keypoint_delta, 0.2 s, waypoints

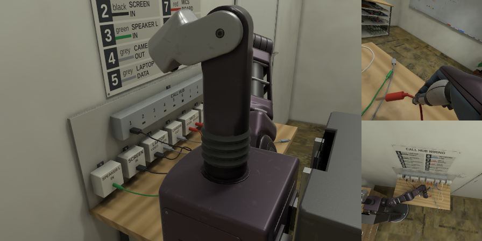R 226 458 943, 12 95 29, 92 0 -38, 0, tips 14 34 106, 14 41 105, 5 38 53, -8 37 47, -18 35 43. Base. Camera 1422, -2 40 92, 100 5 0

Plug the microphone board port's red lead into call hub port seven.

R500500500500500500500500500t500516495i503488495m500500500r500500500l501499501 B500500500
